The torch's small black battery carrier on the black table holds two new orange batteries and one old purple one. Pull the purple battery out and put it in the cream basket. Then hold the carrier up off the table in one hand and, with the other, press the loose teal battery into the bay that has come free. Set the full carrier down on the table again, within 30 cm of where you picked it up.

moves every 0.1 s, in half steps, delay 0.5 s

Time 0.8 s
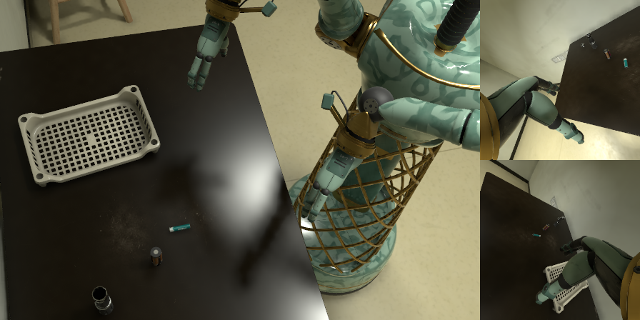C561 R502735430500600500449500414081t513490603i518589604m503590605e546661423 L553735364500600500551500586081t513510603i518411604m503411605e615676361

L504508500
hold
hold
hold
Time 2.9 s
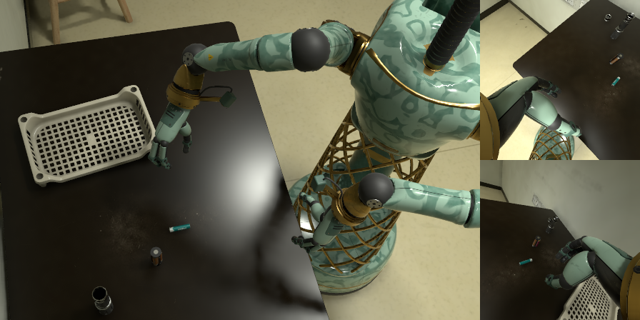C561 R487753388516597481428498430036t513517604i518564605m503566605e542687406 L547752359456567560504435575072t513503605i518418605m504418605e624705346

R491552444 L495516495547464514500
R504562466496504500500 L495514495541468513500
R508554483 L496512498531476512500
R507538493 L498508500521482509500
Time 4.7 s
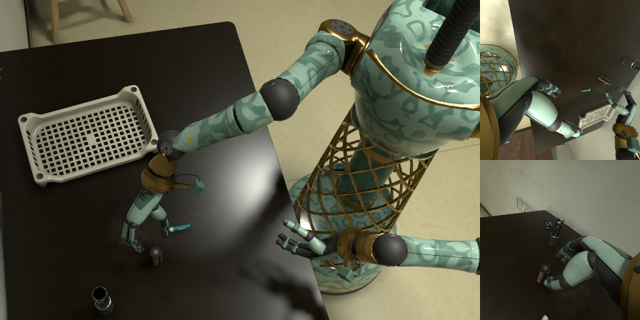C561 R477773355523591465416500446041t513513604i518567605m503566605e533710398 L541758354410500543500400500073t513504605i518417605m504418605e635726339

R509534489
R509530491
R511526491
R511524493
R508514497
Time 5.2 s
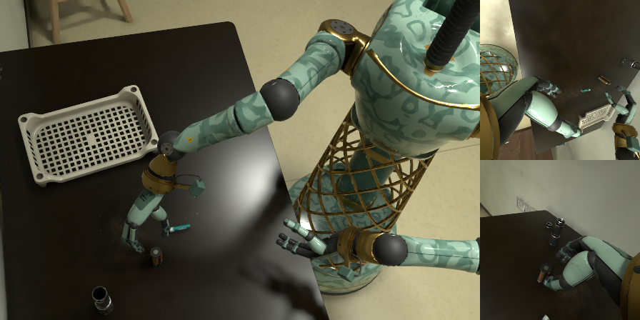C561 R478775354523591465416500446041t513513604i518567605m503566605e533711398 L541758354410500544500400500073t513504605i518417605m504418605e635726339

hold
hold
hold
Rt500509500i500492500m500492500
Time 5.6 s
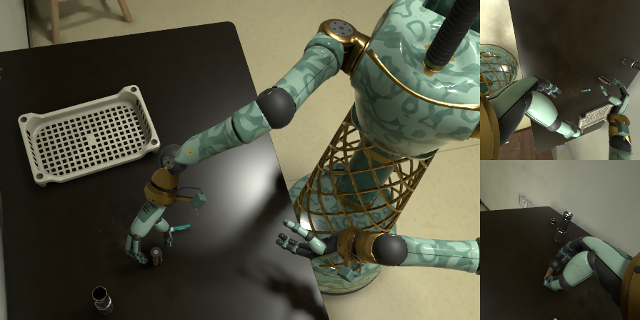C561 R479782351523591465416500445041t513513604i518567605m503566605e532716397 L541758354410500544500400500073t513504605i518417605m504418605e635726339

Rt500512500i500488500m500489500
Rt500512500i500488500m500489500
Rt500508500i500491500m500492500
Rt500503499i500497499m500499500
Rt500507497i500496498m500499499
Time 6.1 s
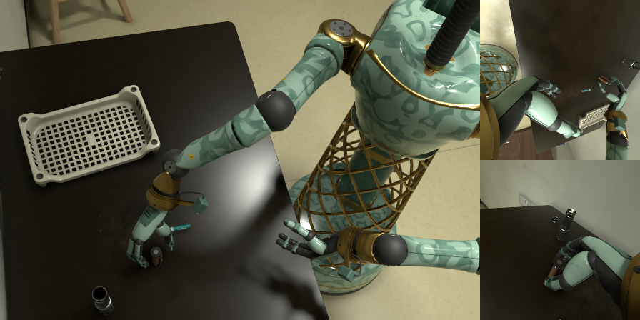C561 R480784350523591465416500445041t513513604i518566605m503566605e532717397 L541758354410500544500400500073t513504605i518417605m504418605e635726339

Rt501512495i499493497m500497498
Rt501512497
Rm500496499
Ri500493498
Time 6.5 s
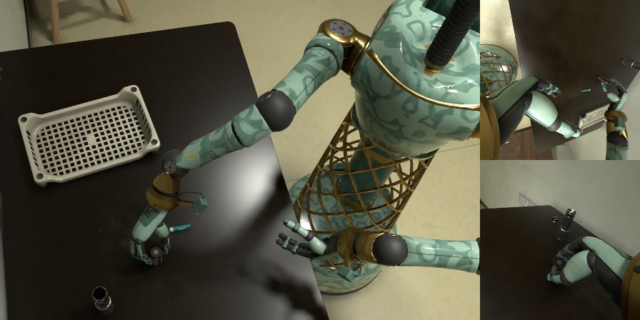C561 R479783350523591465416500445018t513524605i518554606m503555605e532717397 L541758354410500544500400500073t513504605i518417605m504418605e635726339

Rt501510497
hold
hold
Rm501495498
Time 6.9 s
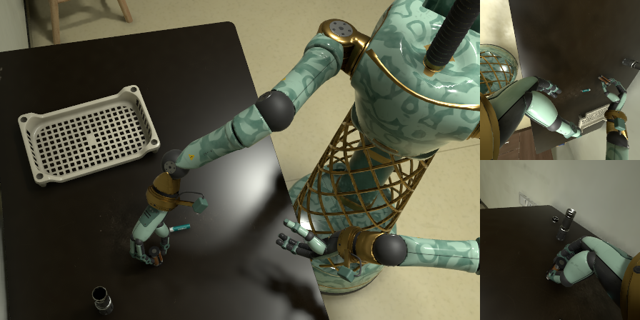C561 R479784350523591465416500445016t513526604i517554605m503555605e532717397 L541758354410500544500400500073t513504605i518417605m504418605e635726339

hold
hold
hold
hold
hold
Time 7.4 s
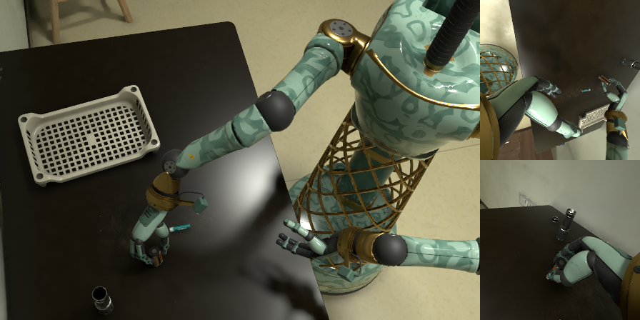C561 R479784350523591465416500445015t513526604i518554605m503555605e532717397 L541758354410500544500400500073t513504605i518417605m504418605e635726339

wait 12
Rm500495498
hold
hold
hold
hold
hold
hold
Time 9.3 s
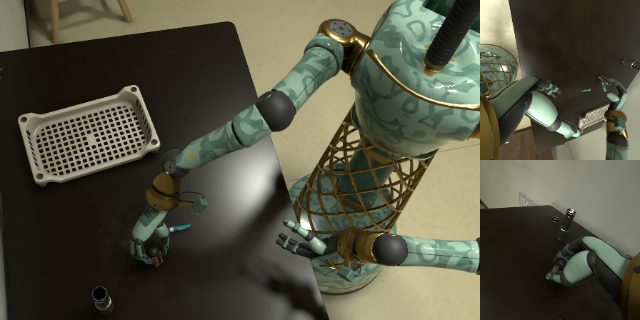C561 R479784350523591465416500445015t513526604i518553605m504555605e532717397 L541758354410500544500400500073t513504605i518417605m504418605e635726339

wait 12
R504488502
R504468502t502510497
R508450503
R512442503t501510497
R523444507500496500500
R543450509500490500500
R563460514500486500500
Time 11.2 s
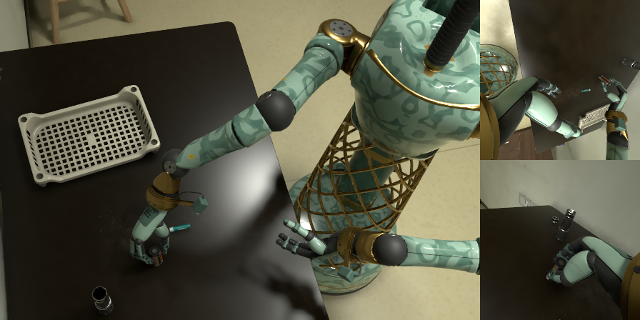C561 R479783350523591465416500445015t513526604i518553605m504555605e532717397 L541758354410500544500400500073t513504605i518417605m504418605e635726339

R582468518500482500500
R594472522500478500500
R596476522500478500500e542450515
R596478522502478498500e528442532
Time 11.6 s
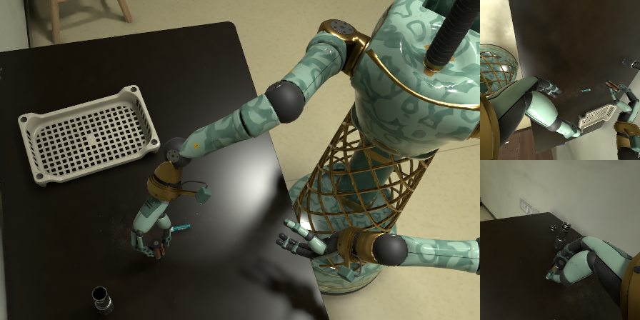C561 R482771351524591465417500444015t514526604i518553605m504554605e536708397 L541758354410500544500400500073t513504605i518417605m504418605e635726339

R596476520502476498500e523442541
R592476519500476498500t500510497e519448543
R586480519500478498500e513456542
R572484517500482498500e507466537
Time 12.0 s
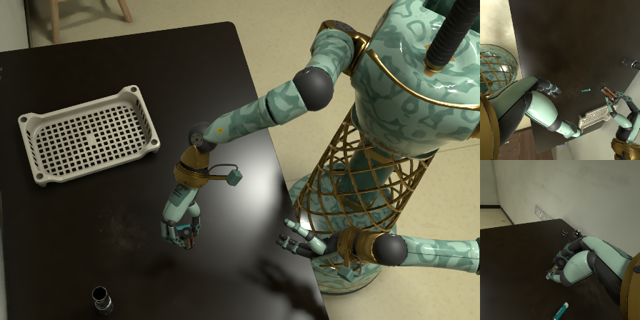C561 R497764354527591468425499434015t514526604i518553605m504554605e547697396 L541758354410500544500400500073t513504605i518417605m504418605e635726339

R553488513500486498500e505478527
R533492506
R516498504500496498500
hold
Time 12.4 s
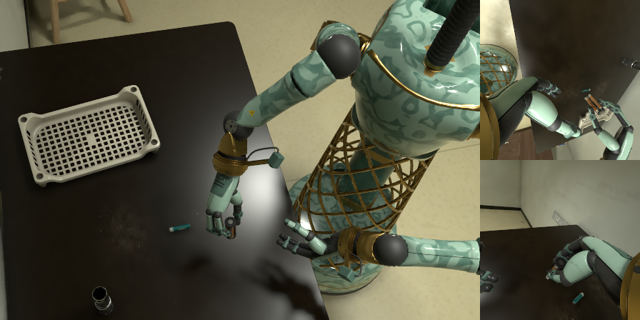C561 R517758358531591473436499423015t514526604i518553605m504554605e555684405 L541758354410500544500400500073t513504605i518417605m504418605e635726339

hold
hold
hold
hold
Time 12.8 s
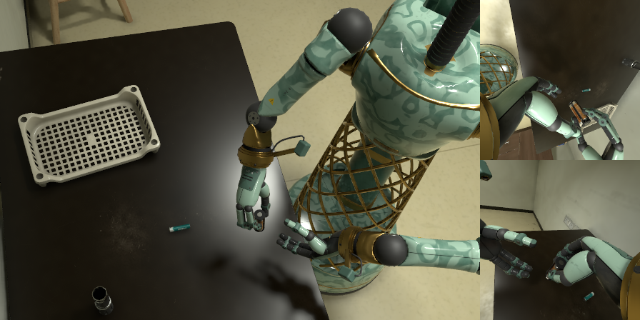C561 R529756360534591476443499418015t513526604i518553605m504554605e558678411 L541758354410500544500400500073t513504605i518417605m504418605e635726339

R500500502
hold
hold
hold
hold
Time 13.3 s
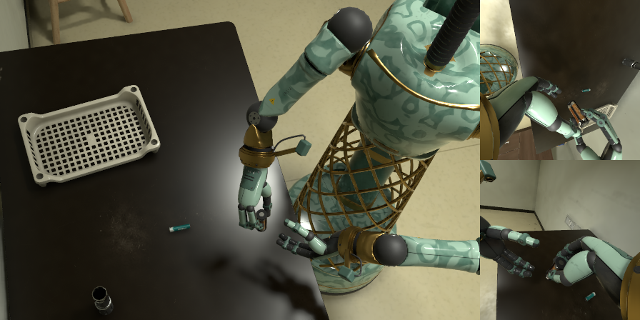C561 R530756360535591476444500417015t513526604i518553605m504554605e557678411 L541758354410500544500400500073t513504605i518417605m504418605e635726339

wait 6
Rt500510497
hold
hold
hold
Ri500494499
hold
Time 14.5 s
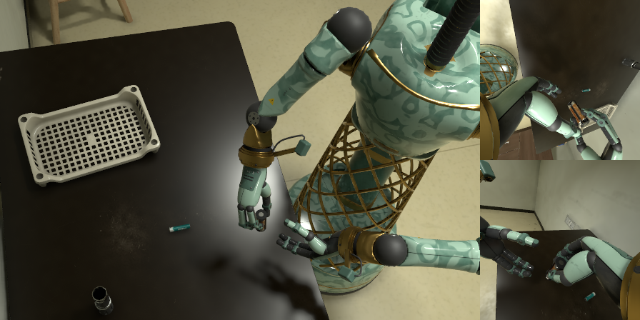C561 R529756360535591476444500417015t513526604i518553605m504554605e557678411 L541758354410500544500400500073t513504605i518417605m504418605e635726339

hold
Ri499494498
hold
hold
hold
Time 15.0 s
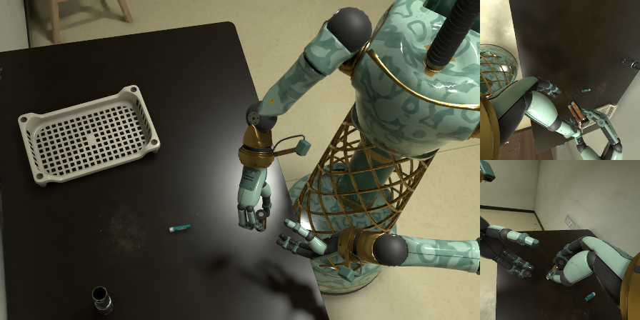C561 R529756360535591476444500417015t513526604i518553605m504554605e557678411 L541758354410500544500400500073t513504605i518417605m504418605e635726339

hold
hold
hold
hold
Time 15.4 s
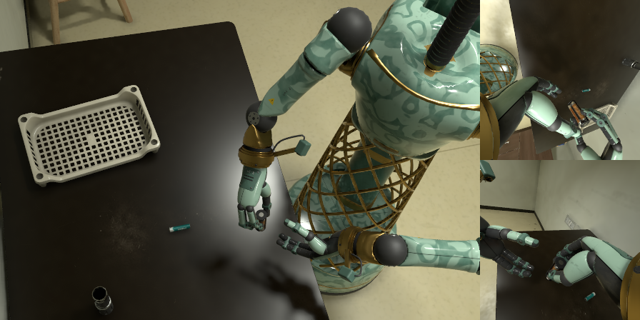C561 R529756360535591476444500417015t513526604i518553605m504554605e557678411 L541758354410500544500400500073t513504605i518417605m504418605e635726339

hold
hold
Rm500495498
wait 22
L486498512499494494500
L471496521498490488500
L467498522497490490500
L468500518497494494500
L472500515
L476500511
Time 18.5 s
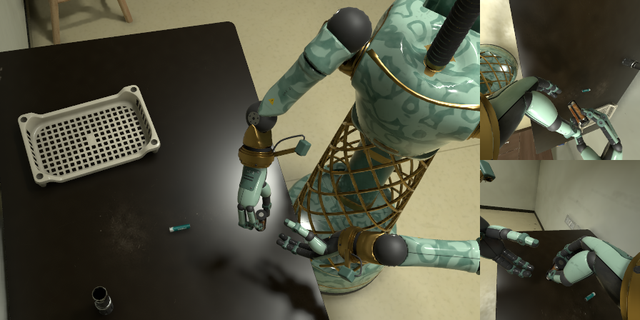C561 R529756360535591476444500417015t513526604i518553605m503554604e557678411 L541758354410500544500400500073t513504605i518417605m504418605e635726339

L489500509
hold
hold
hold
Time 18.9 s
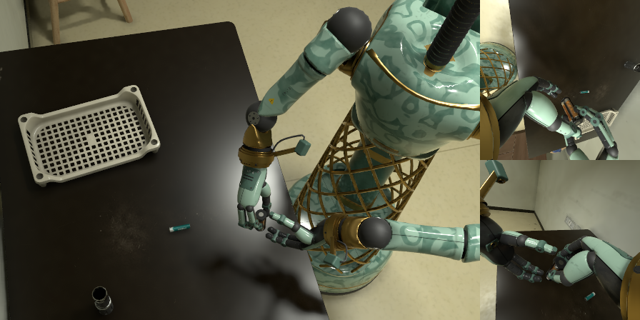C561 R529756360535591476444500417015t513526604i518553605m503554604e557678411 L534758358408508538493400502073t513504605i518417605m504418605e627720342

L502500502t500499500i500501500m500501500
Lt500491500i500509500m500509500
Lt500488500i500512500m500512500
Lt500489500i500511500m500512500
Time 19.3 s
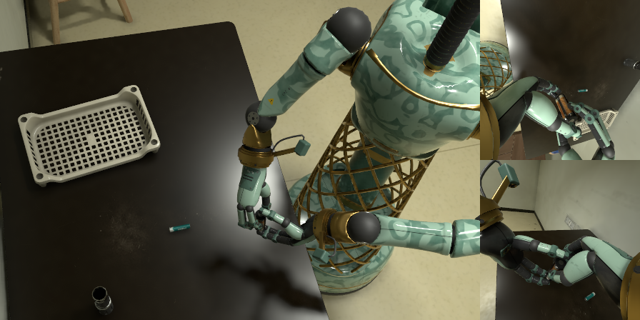C561 R529756360535591476444500417015t513526604i518553605m503554604e557678411 L531758360408508538492400502073t513504605i518417605m504418605e623720343

Lt500490500i500510500m500510500
Lt500498500i500502500m500500499
Lt501485499i500509500m500503499
Lt502472495i499517498m500508498
Lt502468493i499521497m500511498
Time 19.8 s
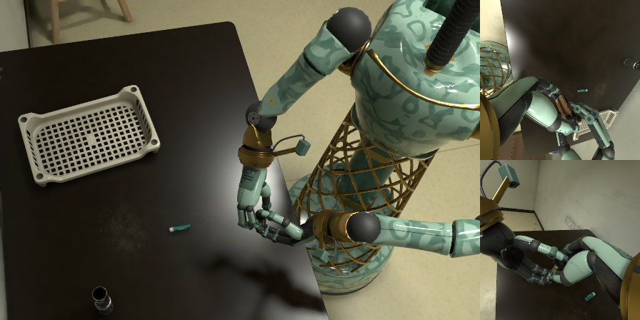C561 R529756360535591476444500417015t513526604i518553605m503554604e557678411 L530758360408508538492400502055t513495605i518427605m504427605e623720343

Lt502467491i499524495m500515497
Li500525495
hold
Lt503467491
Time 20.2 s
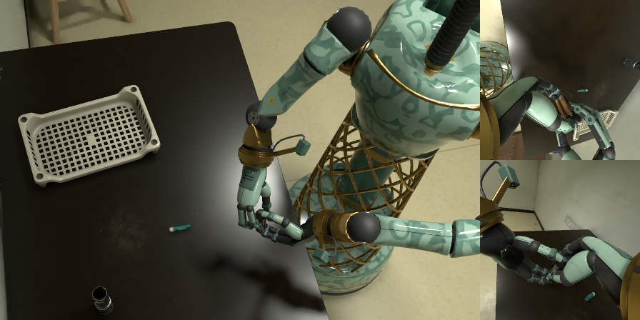C561 R529756360535591476444500417015t513526604i518553605m503554604e557678411 L531758360408508538492400502050t513491605i518429606m504428605e623720343

hold
hold
Rt500509497
Rt500505499i500497499m500498499
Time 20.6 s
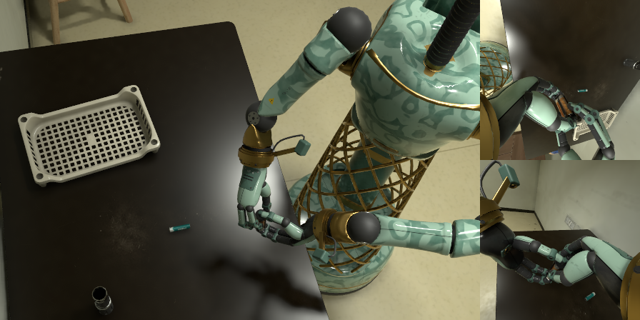C561 R529756360535591476444500417015t513526604i518553605m503554604e557678411 L530758360408508538492400502048t513491605i518430605m503429605e623720343

Rt500499500i500501500m500501500
Rt500499500i500502500m500502500
Rt500497500i500503500m500503500
Rt500496500i500504500m500504500
Rt500493500i500507500m500507500
Rt500493500i500506500
Ri500505500
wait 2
R493488505m500500501
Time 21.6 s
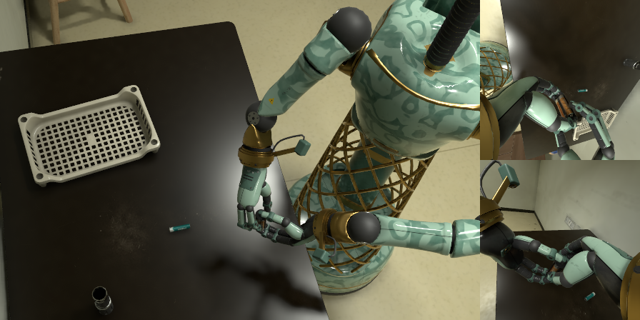C561 R529756360535591476444500417024t513522604i518558605m503559604e557678411 L531758360408508538492400502048t513491605i518430605m503429605e623720343

R482470512
R476464515
R476466515
R484476512
hold
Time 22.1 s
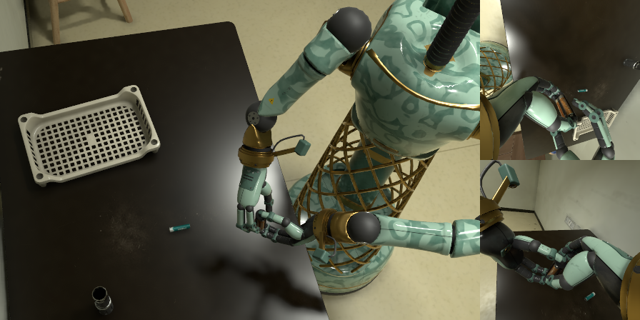C561 R529756360535591476444500417035t513516604i518564605m503563604e557678411 L531758360408508538492400502048t513491605i518430605m503429605e623720343

hold
hold
hold
hold
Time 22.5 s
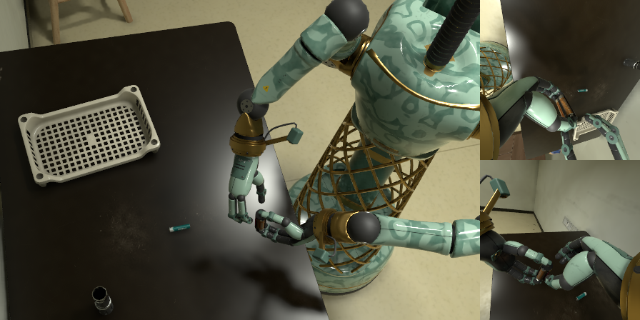C561 R524749363535591476444500417035t513516604i518564605m503563605e556675416 L531758360408508538492400502048t513491605i518430605m503429605e623720343

R502498500
hold
R504500500
hold
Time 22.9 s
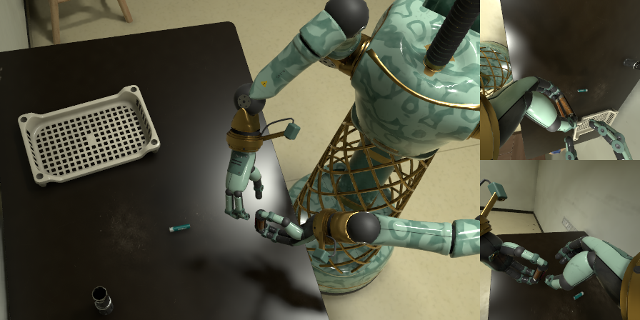C561 R523748364535591476444500417035t513515604i518564605m503563605e556675416 L530758360408508538492400502048t513491605i518430605m503429605e623720343

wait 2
Rt500496501i499504501m500496498
Rt500488502i498513502m501483487
Rt500480501i496520500m501477474
Rt500479498i496520497m502480463
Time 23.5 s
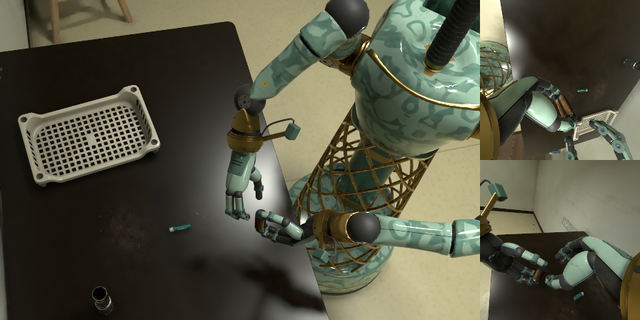C561 R524748364535591476444500417035t513515604i518564605m503563605e556675416 L530758360408508538492400502048t513491605i518430605m503429605e623720343

Rm501490474
hold
Rt500497499m500499495
Rm500500496
hold
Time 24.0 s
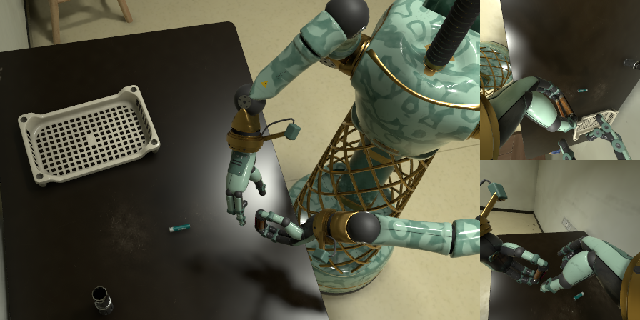C561 R524748364535591476444500417049t513500606i515580606m504543586e556675416 L530758360408508538492400502048t513491605i518430605m503429605e623720343

hold
R502504502495500491500t500508500i499491500
R500508502488502482500t500513497i499483492
R498510504481502473500t500515490i500484488
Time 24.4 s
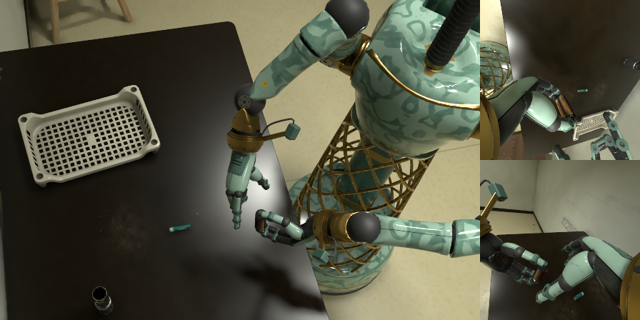C561 R524748364535591476444500417060t513490603i513589604m505536565e556675416 L530758360408508538492400502048t513491605i518430605m503429605e623720343

R495514505478502467500t500513487i501489488
R495516505476502463500t500510490i501491494
R498518504475502461500t500510495i501490498
R500518504473502458500t501510498i501488500
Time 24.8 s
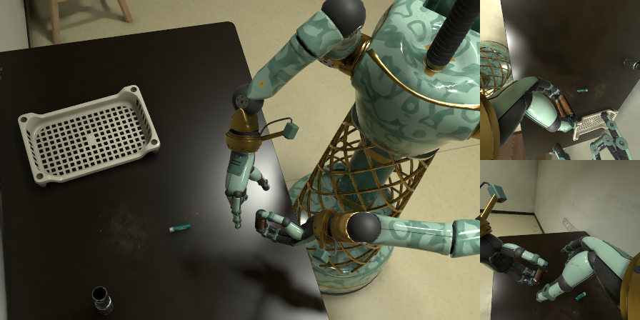C561 R524748363539588474444500417053t513494604i513583604m505537563e554675416 L531758360408508538492400502048t513491605i518430605m503429605e623720343

R500518504473504458500t501512499i501490500
R500518504473504458500t501509500i500495500
R500518502473502458500i501497500
R502518502473502460500t500500501i500499500
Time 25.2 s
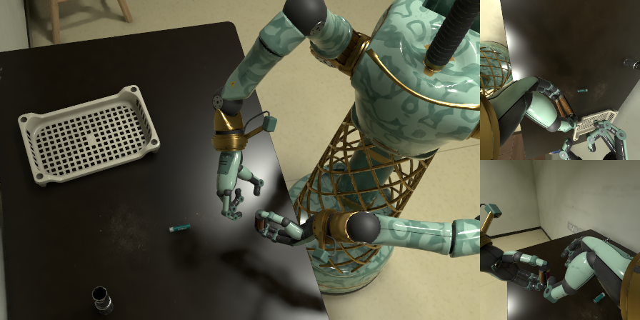C561 R523751364559570459443500418027t513511591i513565592m505537563e540679420 L530758360408508538492400502048t513491605i518430605m503429605e623720343

R502518502475504461500t500498499i501493498m500500499
R502516502476504465500t500498500i500499500m500500499
R502514502480502469500t500503498i500497499
R502510502485500476500t501511496i501492496m500500498
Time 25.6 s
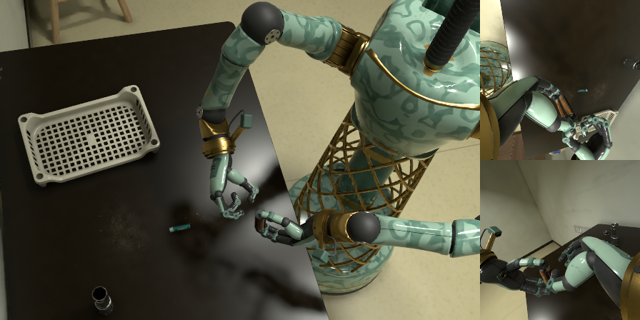C561 R523754364575538446441501419010t514523591i514555592m505537563e524690423 L530758360408508538492400502048t513491605i518430605m503429605e623720343

R502508502490500485500t500501500i500499500m500500501
R504504502495502491500t500499501i499504501
R504500502
Li499523496m501513498
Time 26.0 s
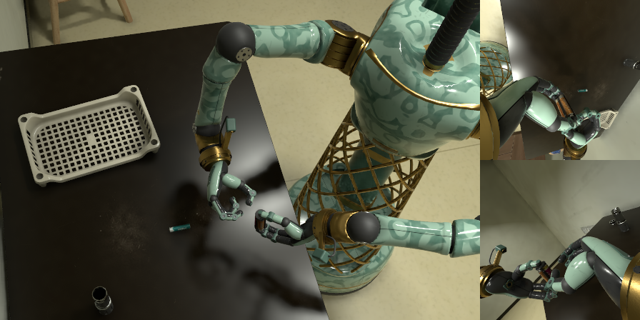C561 R522757364580505440440502420009t514523591i515552591m505537562e514705425 L530758360408508538492400502048t513491605i518430605m503429605e623720343

Ri500501501
R504498499
R519496496500498502500
R533492494
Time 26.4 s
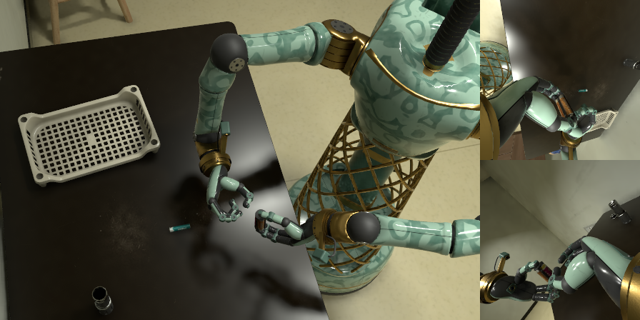C561 R522758364580492440440503420004t514527590i515550590m505536562e512713425 L530758360408508538492400502048t513491605i518430605m503429605e623720343

R533492492
R527496493502498502500
R519498494
R511498495
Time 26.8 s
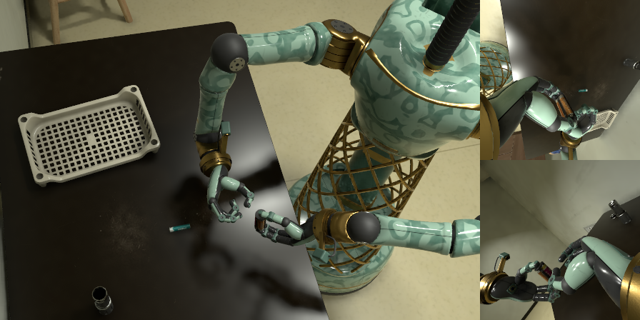C561 R522758364579492440440503420007t514526590i515553592m505537563e512713425 L530758360408508538492400502048t513491605i518430605m504429605e623720343

R506498499
hold
hold
Rt501505500
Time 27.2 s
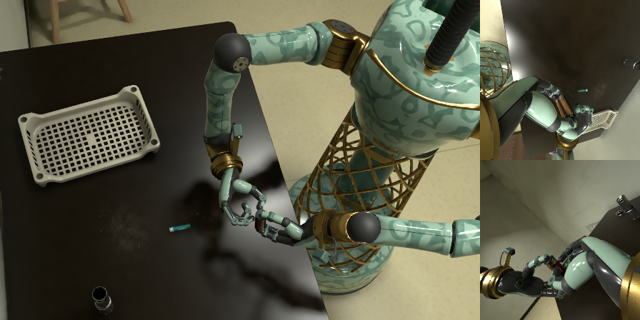C561 R529757362580494441441503420007t514526590i515553592m505537563e513711423 L531758360408508538492400502048t513491605i518430605m504429605e623720343

hold
R504500499t500504500
Rt500502500
R504498500t500499500
Rt500499499i500497499m500500499
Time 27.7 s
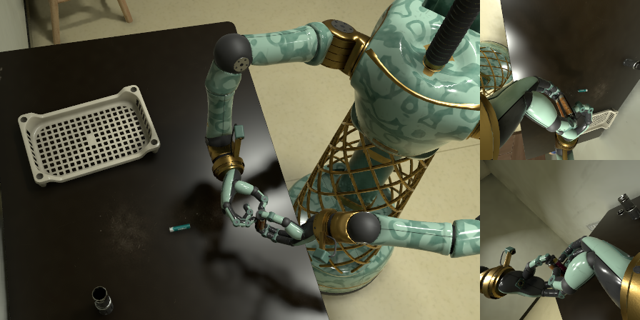C561 R529756361580494441441503419007t514526590i515553592m505537563e513710423 L531758360408508538492400502048t513491604i518430605m504429605e623720343

Rt500502498i500494498m500500497
Rt500505497i501492497
Rm500500497
R502500500t501506497m500500497 Lt504467492
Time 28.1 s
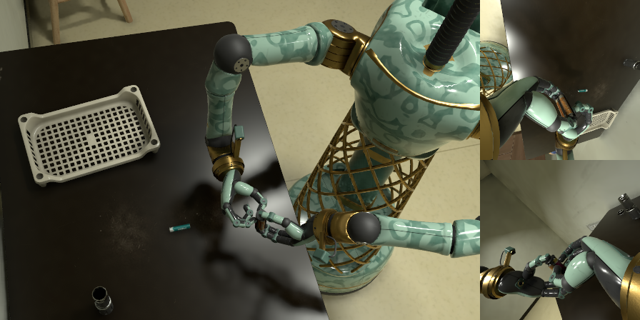C561 R529757361580494441441503419002t515530590i515553592m505537563e513711422 L531758360408508538492400502048t513491604i518430605m504429605e623720343

hold
Ri501493497m500500497
Rt500507497
hold
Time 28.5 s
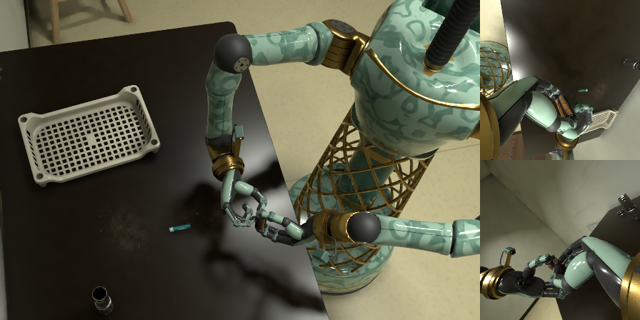C561 R529756361580494441441503419002t515529590i515551591m505537560e513710422 L531758360408508538492400502048t513491604i518430605m504429605e623720343

Rm500500498
hold
hold
R506498503500512500500m500501498
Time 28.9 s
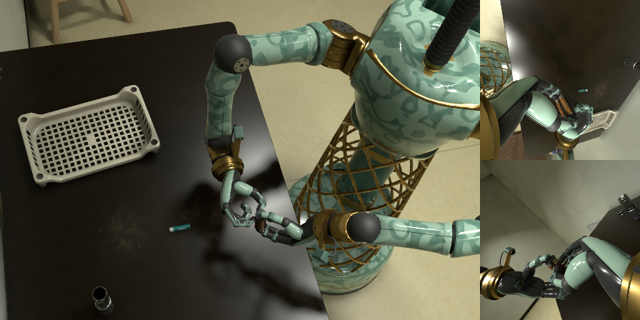C561 R529757361580494441441503419002t515529590i515551591m505537556e513711422 L531758360408508538492400502048t514491605i518430605m504429605e623720343

R505498505502522498500
R505500505502526498500
R505500505502528500500
R503500504502528500500t501506497
R504498502502526500500
R503500504502526500500
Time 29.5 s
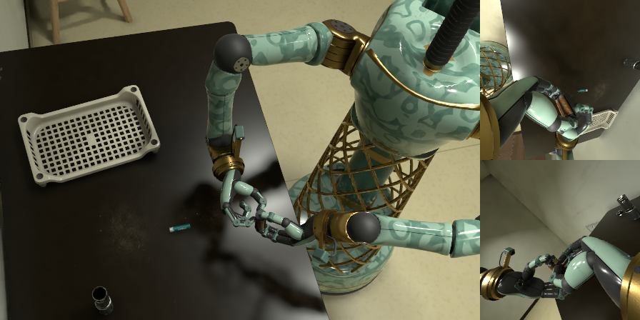C561 R529757361580494440440503420002t515530590i515551591m505537554e513710423 L531758360408508538492400502048t514491605i518430605m504430605e623720343

R503500504502524500500 Lt502468492i499522496
R504500502502520500500
R504500502500516500500t500505498
hold
